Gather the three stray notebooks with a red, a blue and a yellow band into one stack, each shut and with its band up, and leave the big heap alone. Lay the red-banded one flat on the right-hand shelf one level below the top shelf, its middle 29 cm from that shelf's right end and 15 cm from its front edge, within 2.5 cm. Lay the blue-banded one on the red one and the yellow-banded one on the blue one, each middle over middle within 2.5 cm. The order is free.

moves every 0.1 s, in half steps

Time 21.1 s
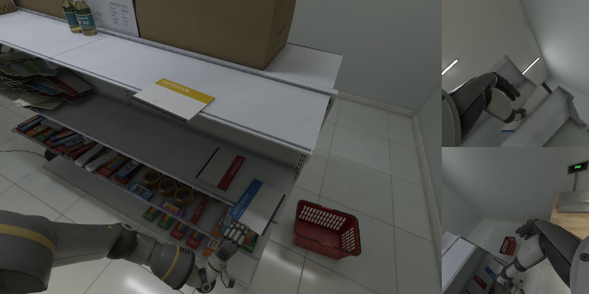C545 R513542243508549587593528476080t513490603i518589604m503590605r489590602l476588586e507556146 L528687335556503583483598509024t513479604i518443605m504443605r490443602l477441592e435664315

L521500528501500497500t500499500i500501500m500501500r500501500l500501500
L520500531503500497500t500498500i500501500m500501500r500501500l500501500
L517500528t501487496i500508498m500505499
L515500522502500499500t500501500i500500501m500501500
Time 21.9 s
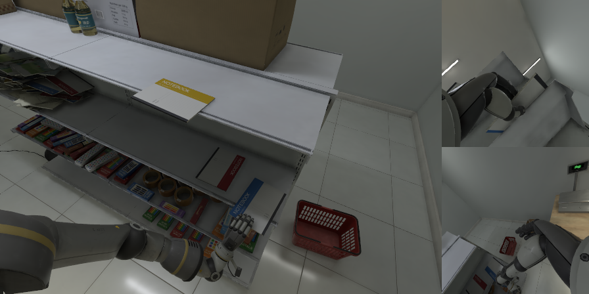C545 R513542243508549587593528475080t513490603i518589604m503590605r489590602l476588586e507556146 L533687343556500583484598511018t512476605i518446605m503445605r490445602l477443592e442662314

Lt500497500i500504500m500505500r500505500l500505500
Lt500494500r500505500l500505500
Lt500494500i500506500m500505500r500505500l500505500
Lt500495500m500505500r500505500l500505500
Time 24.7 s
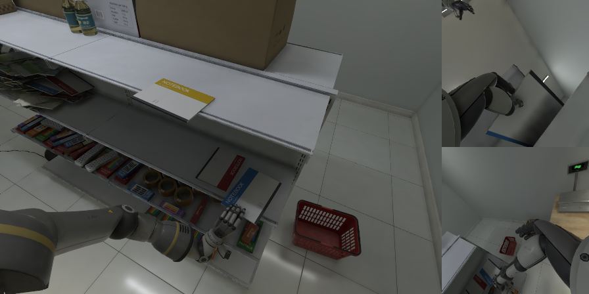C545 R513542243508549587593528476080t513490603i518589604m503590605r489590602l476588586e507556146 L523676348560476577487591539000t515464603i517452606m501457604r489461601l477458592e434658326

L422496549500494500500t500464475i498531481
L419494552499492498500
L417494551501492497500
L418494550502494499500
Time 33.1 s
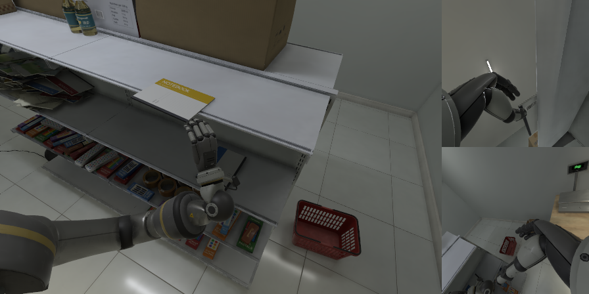C545 R513542243508549587593528476080t513490603i518589604m503590605r489590602l476588586e507556146 L488598360449501586484598489027t513480605i518441606m503441605r489441602l477439592e438661319

L483480530503502501500t500495499i500504499r500503500l500504500
L480492533t501483496i500510498m501505499
L479500536t500498500i500502500m500502500l500502500
L479500536t501491498i500505499m500503499l500501500
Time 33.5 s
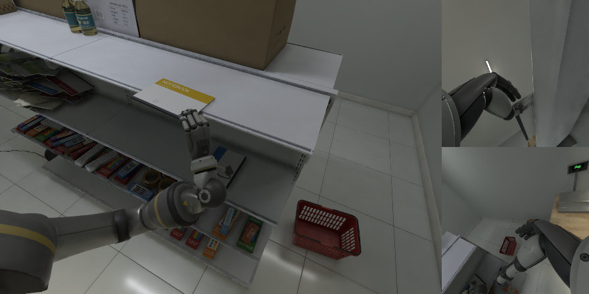C545 R513542243508549587593528476080t513490603i518589604m503590605r489590602l476588586e507556146 L483595368449500586483598490012t513471603i518448605m503445605r489444602l477442592e434660323

L482500530t499507502i500497501m500500501
L486502525e482492515
L491500516m500499500
hold
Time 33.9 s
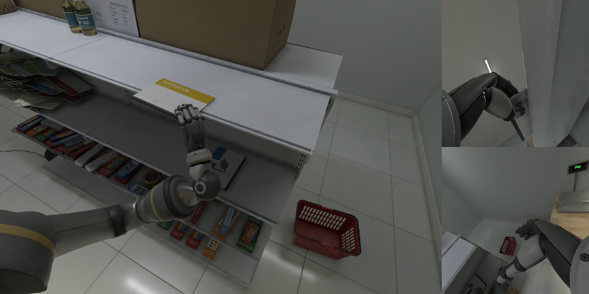C545 R513542243508549587593528476080t513490603i518589604m503590605r489590602l476588586e507555146 L481595373449500586483598490018t512476605i518446605m503445605r489444602l477443592e431658326

hold
Lt500497500i500502500m500502500r500501500l500502500
Lt500494500i500506500m500505500r500504500l500505500
hold
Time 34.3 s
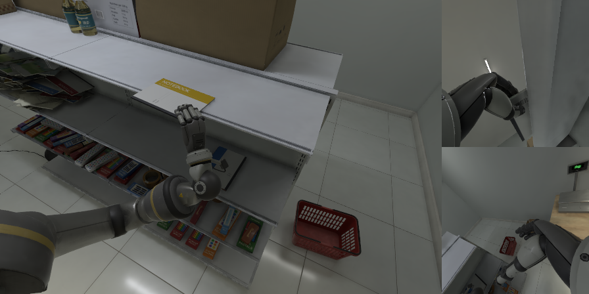C545 R513542243508549587593528476080t513490603i518589604m503590605r489590602l476588586e507555146 L481595373450500586483598490012t512473605i518449606m503448605r489446602l477446592e430658326

Lt500494500i500506500m500505500r500504500l500505500
Lt500495500i500506500m500505500r500504500l500505500
Lt500495500i500506500m500505500r500504500l500505500
Lt500499500i500506500m500505500r500504500l500506500
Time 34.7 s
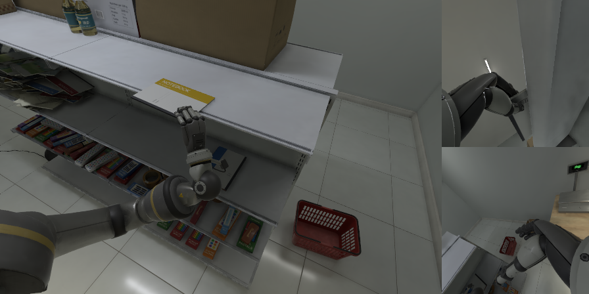C545 R513542243508549587593528475080t513490603i518589604m503590605r489590602l476588586e507555146 L481595373450500586483598490004t512469605i518453606m503453605r489450602l477451592e431658326

Li500502499m500505500r500504500l500505500
Lt501488496i499508497m500501499r500506500l500506500
Lt504470486i499516493m501505497r500508500l500505500
Lt507457472i498524487m501508494
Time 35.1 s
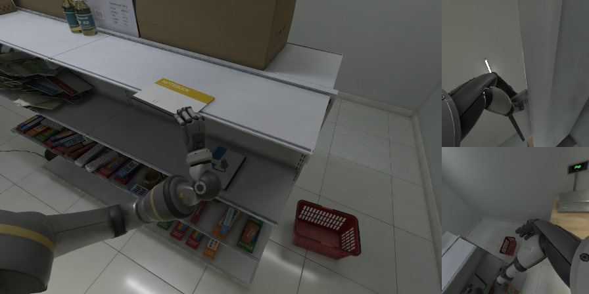C545 R513542243508549587593528476080t513490603i518589604m503590605r489590602l476588586e507555146 L481595373450500586483598490000t512468605i515456606m504457604r489458602l477458592e431658326

Lt508456468i499526485m501510494
L499498498t508456468i501527484r501506497
L499488498506502504500t506458470m500511494r502508496l500501500
L501476497514504510500m498512493
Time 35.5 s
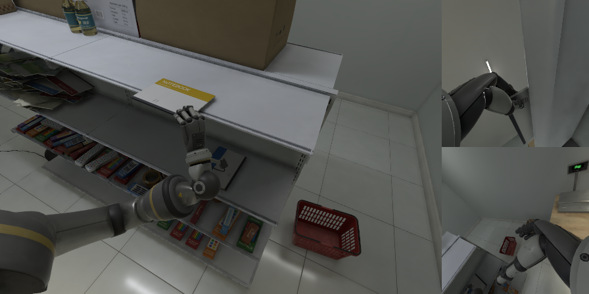C545 R513542243508549587593528476080t513490603i518589604m503590605r489590602l476588586e507555146 L481593372450496587481598494000t515466604i518455606m503457604r489460602l477460592e430658327

L501466497519504516500
L501460497522506519500i497530483m502509495r501505497
L499464498521506516500
L499476498515504511500
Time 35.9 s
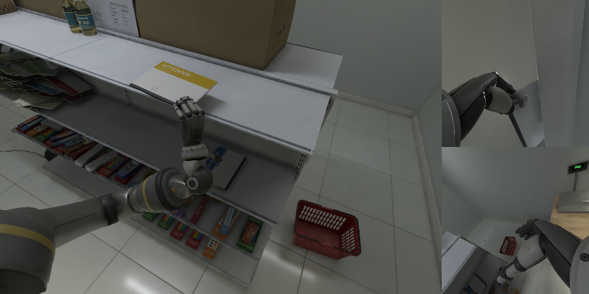C545 R513542243508549587593528476080t513490603i518589604m503590605r489590602l476588586e507555146 L481585372455477586469595509000t516465604i518453607m501458604r490461601l477460592e424654333

L501488497
Lt503460471i497531482m503509495r501504498
L500498500501500502500
hold
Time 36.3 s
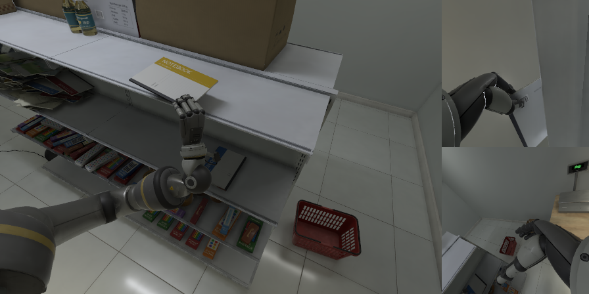C545 R513542243508549587593528476080t513490603i518589604m503590605r489590602l476588586e507555146 L481584372456475586467594511000t515465604i518454607m502458604r489461601l477460592e422654335

L499500496t502460471
L501500474500502500500
L502500448500506500500
L500500421502508499500
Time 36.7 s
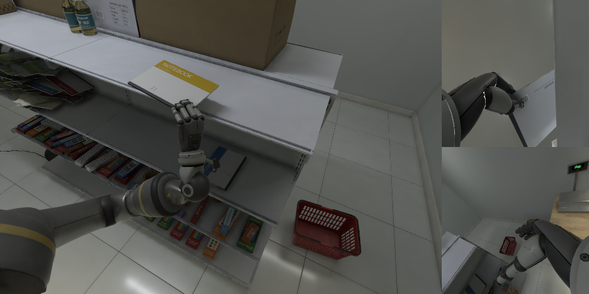C545 R513542243508549587593528475080t513490603i518589604m503590605r489590602l476588586e507555146 L481584366458475587468594511000t515465604i518454607m502458604r489461602l477460592e422655333

L499500402502510499500e509522473
L499500391500510500500t501460471m502510494e516522468
L499498389501510502500
L499498389503510501500
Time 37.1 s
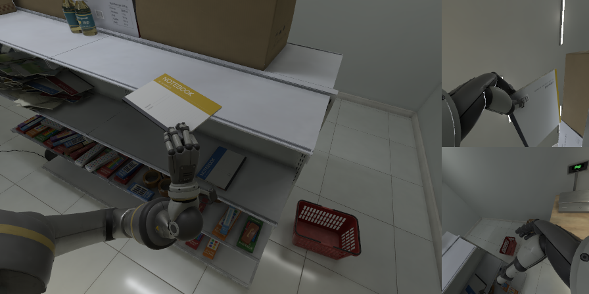C545 R513542243508549587593528475080t513490603i518589604m503590605r489590602l476588586e507555146 L481584340466475591468594514000t516465604i518454607m507457604r489461601l477460592e426660325

L499506391502512499500t500460471m498509495
L495530403500516500500
L490558423501522502500
L484584457502524499500t500460471m502511493e424512497
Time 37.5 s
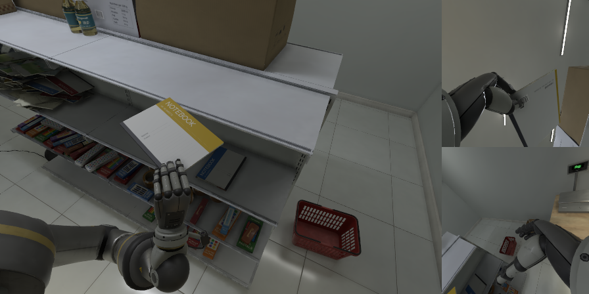C545 R513542243508549587593528476080t513490603i518589604m503590605r489590602l476588586e507555146 L480593321480475595471594519000t515465604i518454607m501458604r489461602l477460592e424667315

L481602488502524499500e403496520
L481610505500526500500e399484527
L481608512500526500500m501510494
L484606521500528500500
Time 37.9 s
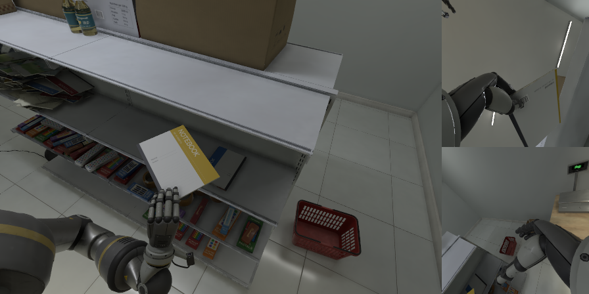C545 R513542243508549587593528476080t513490603i518589604m503590605r489590602l476588586e507556146 L477616322499474597475594525000t515465604i518454607m502457604r489461602l477460592e403664320

L487602535500532500500
L491594548500536500500
L494582558500538500500t499460471i497531481m503511493r502505498
L499572565500538500500
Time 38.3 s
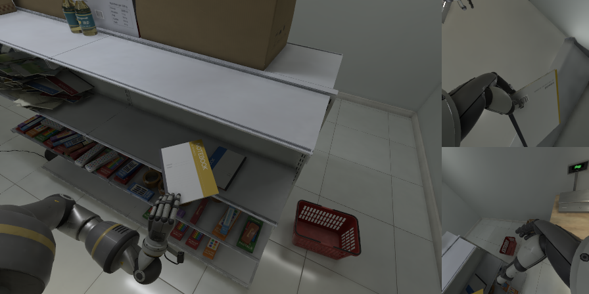C545 R513542243508549587593528476080t513490603i518589604m503590605r489590602l476588586e507556146 L476636333526474593483593531000t514465604i518454607m502457604r490461602l477460592e390653331

L500564568500538500500
L501560570497538499500
L501560570497538499500m501510494r500505497
L503560570500538500500
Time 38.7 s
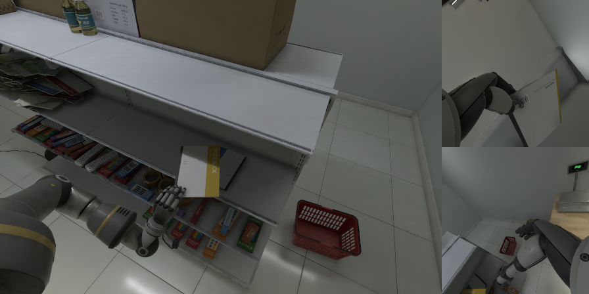C545 R513542243508549587593528476080t513490603i518589604m503590605r489590602l476588586e507556146 L477650348552474582493594534000t514465604i518454606m503457604r490461602l477460592e387643340

L503558570500538500500
L503558570498538501500t498460471m502511493
L501560570498538501500
L502562572500536500500
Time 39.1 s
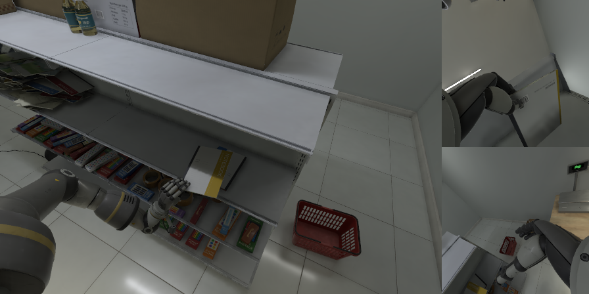C545 R513542243508549587593528475080t513490603i518589604m503590605r489590602l476588586e507556146 L478663364573474563503594535000t514465604i518454606m504457604r489460602l477460592e390640343

L503562570498534501500t498460472m501510494r502506497
L503560554491526505500
L502556538487516511500
L501554519483506517500m503512493r501505497
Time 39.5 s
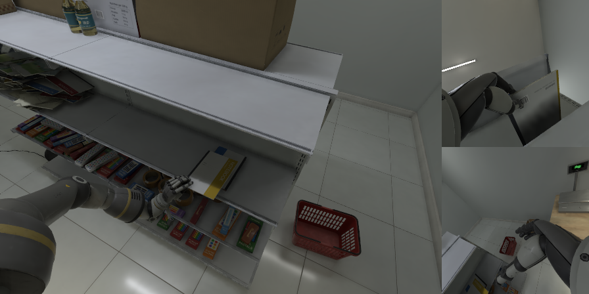C545 R513542243508549587593528475080t513490603i518589604m503590605r489590602l476588586e507556146 L479677374584482551503596528000t514466604i518454606m501457604r490460602l477460592e398646341

L500550504480496520500
L499540498482494520500
L500526500486496514500t499466480i498524488m501509495r501504498
L500514500t498488495i499508497m500503498r500502499
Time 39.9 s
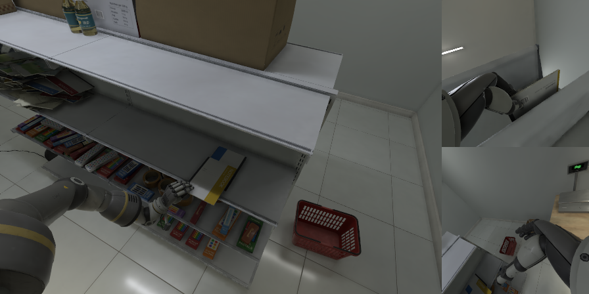C545 R513542243508549587593528476080t513490603i518589604m503590605r489590602l476588586e507555146 L479685374584499555490598516000t514466605i518455606m505457604r490459602l477460592e396646340

Lt500500499i500499500m499500500r500501500
Lt500500499m499500500r500499500l500499500
Li500498500m499499500l500498500
Lt500499500r500499500
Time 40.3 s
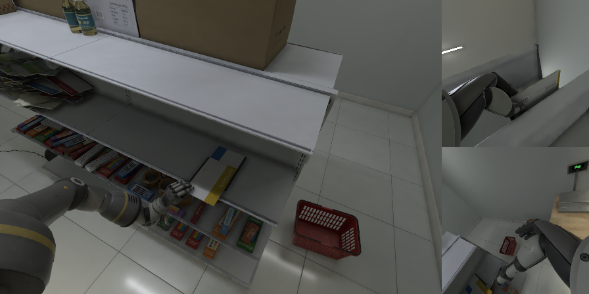C545 R513542243508549587593528476080t513490603i518589604m503590605r489590602l476588586e507556146 L479685374584499555490598516002t514469604i518453606m503456605r490458602l477459592e396646340

Lt500501500i500496500m499496500r500497500l500496500
Lt499505500i500494500m499492500r500492500l500492500
Lt499509499i500492499m500490500r500487500l499487500
Lt498512499i500491499m501488500r500485500l499486500
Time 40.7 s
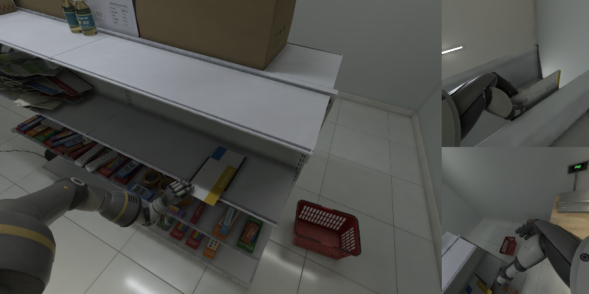C545 R513542243508549587593528476080t513490603i518589604m503590605r489590602l476588586e507556146 L479685374584499555490598516015t514475604i518446606m502447604r490449602l477449592e396646340

Lt499508500m501493501r500491500l500489500
Lt499503500r500495500l500493500
Li500499500
Lt500499500
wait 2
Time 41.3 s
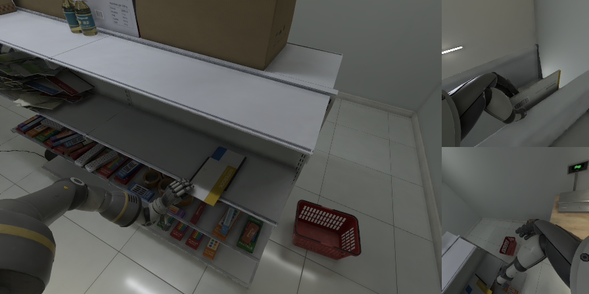C545 R513542243508549587593528476080t513490603i518589604m503590605r489590602l476588586e507556146 L479685374584499555490598516026t513480604i518441605m503442605r490441602l477440592e396646340

L502500493494494502500
L504498483491486504500
L507498474486480508500
L511498466482476509500
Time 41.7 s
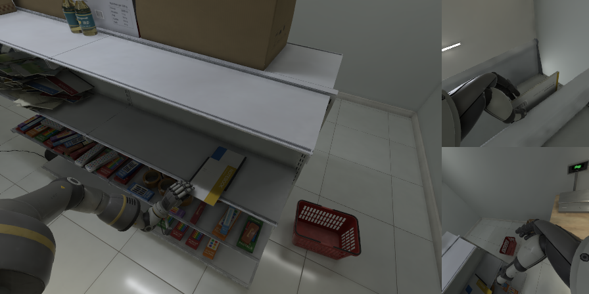C545 R513542243508549587593528475080t513490603i518589604m503590605r489590602l476588586e507556146 L480685371578506562486599509026t513480604i518441605m503442605r490441602l477440592e393645340

L510498464480474510500
L510498464480474510500
L510494470478478510500
L510490477476482511500
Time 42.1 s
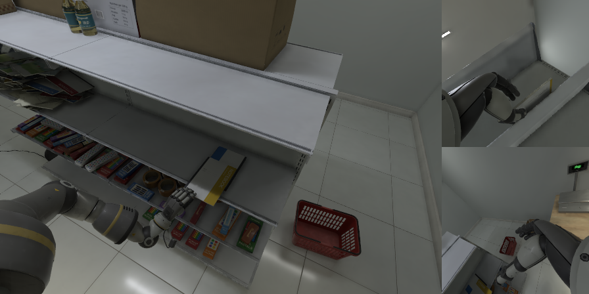C545 R513542243508549587593528476080t513490603i518589604m503590605r489590602l476588586e507556146 L482685364564522574478597490026t513480604i518441605m503442605r490441602l477440592e389646337

L507484491473488512500
L504478505468494512500e487462526
L504478509470498511500
L509482514473500512500
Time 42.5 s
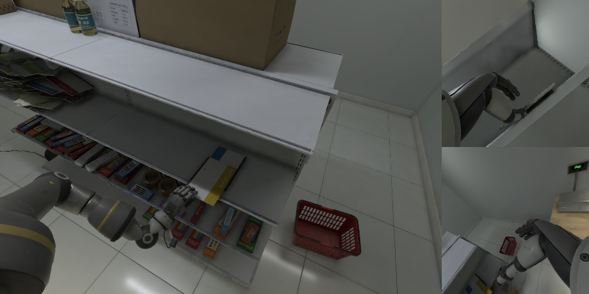C545 R513542243508549587593528476080t513490603i518589604m503590605r489590602l476588586e507555146 L483681364556544570471590467026t513480604i518441605m503442605r490441602l477440592e386640341

L519490527479500512500
L529496543485500510500
L532498552486500509500
L533498554489500511500
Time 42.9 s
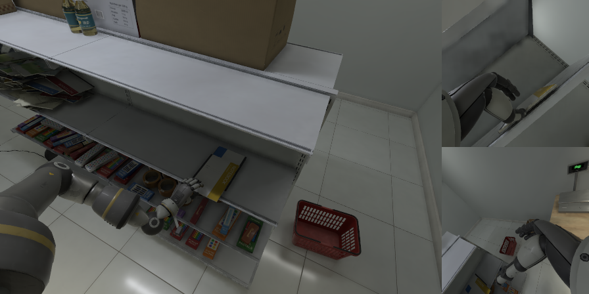C545 R513542243508549587593528476080t513490603i518589604m503590605r489590602l476588586e507555146 L487680370553556563464583456026t513480604i518441605m503442605r490441602l477440592e389635346

L535498553489500511500
L534498551488500509500
L530500544490500508500
L521498533492500507500
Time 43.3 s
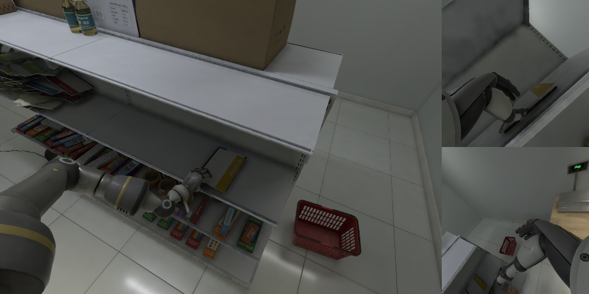C545 R513542243508549587593528475080t513490603i518589604m503590605r489590602l476588586e507555146 L495681382548566558458575449026t513480604i518441605m503442605r490441602l477440592e393634348

L509492512493500505500
L495486493495500504500
L492486484497500503500
L492490486497500503500
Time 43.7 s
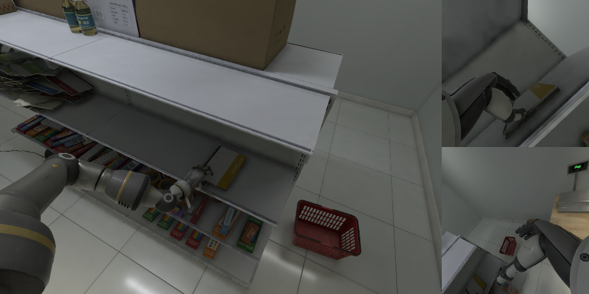C545 R513542243508549587593528476080t513490603i518589604m503590605r489590602l476588586e507555146 L496678382545570555455571446026t513480604i518441605m503442605r490441602l477440592e393631350

L496496491
L499498498
hold
hold
L492488486t500502500i500498500m500498500r500498500l500498500e497482508
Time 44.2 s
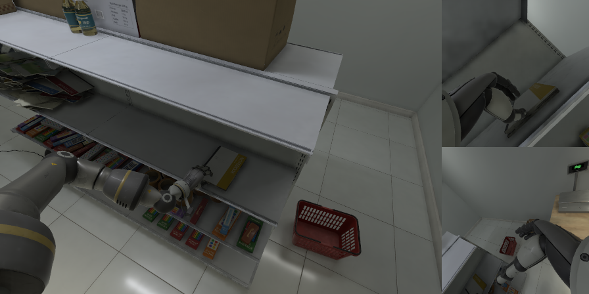C545 R513542243508549587593528476080t513490603i518589604m503590605r489590602l476588586e507555146 L495678381545571554455570445026t513480604i518441605m503442605r490441602l477440592e393629351

L484474468t500505500i500495500m500494500r500494500l500494500
L473464452t500509500i500491500m500491500r500491500l500491500
L462460439t500511500i500489500m500489500r500489500l500490500
L453462432t500512500i500489500m500489500r500489500l501492500
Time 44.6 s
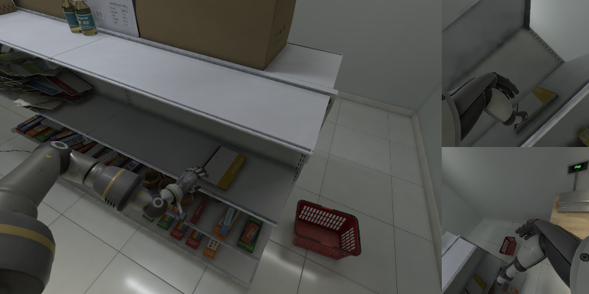C545 R513542243508549587593528476080t513490603i518589604m503590605r489590602l476588586e507555146 L489670371545571554455570446042t513488604i518433605m503433605r490433602l477431592e390621353

L448468430t500512500i500489500m500489500r500489500l501492499
L447474434t500512500i500489500m500489500r500489500l500490497e497452514
L451478439t500512500i500489500m500488500r500489500l499489496
L463484454t500511499i500492500m500488500r500490500l499492496
